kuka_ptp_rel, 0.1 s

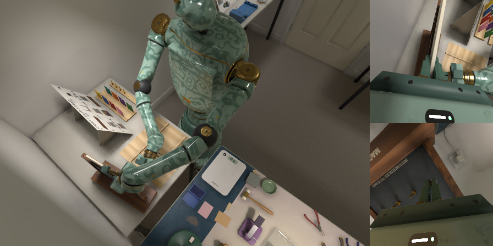R joints 58 -7 -87 53 -13 -48 129, 619 132 129, 89 34 -31, -22 90 37, 5. L joints 91 14 -84 34 139 -83 141, 670 97 274, 14 -58 -81, -97 -23 0, 8. Torso joints 377. Base. Camera 668 477 1156, -36 -34 -87, -68 73 0

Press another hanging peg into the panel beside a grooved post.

R: PTP_REL {A1 0.13, A2 -0.35, A3 0.00, A4 -0.84, A5 -0.25, A6 0.54, A7 0.09}
R: GRIP(0.0)
L: GRIP(0.0)
